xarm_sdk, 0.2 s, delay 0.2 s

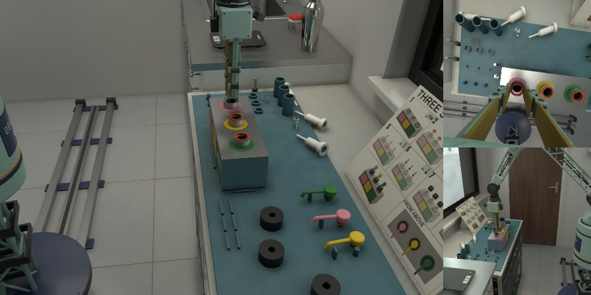R 773 -100 183, 0 0 -100, -20 -98 0, 37. Base. Camera 413 -1088 716, 26 77 -58, 95 -31 0
arm.set_servo_cartesian([772.5, -99.9, 182.7, 179.9, 0.0, -11.5])
arm.set_gripper_position(178)
base.move(0.0, 0.0, 0.0)

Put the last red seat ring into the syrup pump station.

arm.set_servo_cartesian([770.9, -99.4, 165.3, 179.8, 0.0, -11.5])
arm.set_gripper_position(0)
base.move(0.0, 0.1, 0.0)
